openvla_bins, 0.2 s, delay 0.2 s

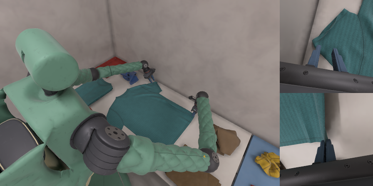R 455 183 1285, -7 74 67, 65 -48 59, 2. L 133 -127 1590, 45 71 54, -61 69 -39, 30. Base. Camera 1124, 0 -68 -73

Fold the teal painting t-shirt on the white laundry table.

128 128 128 128 128 128 0 122 117 121 136 122 130 69 128 128 128
